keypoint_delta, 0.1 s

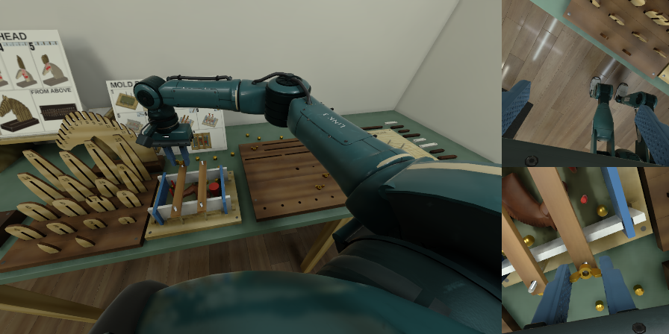R -222 346 397, 1 100 0, -100 1 -3, 30. L -490 139 96, 0 100 0, 85 0 52, 110. Base. Head -31 43. Camera 436, 0 68 73, 100 0 0

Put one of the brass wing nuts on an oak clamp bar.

R500501500470501499530501501 L500500500 B500500500 E501500
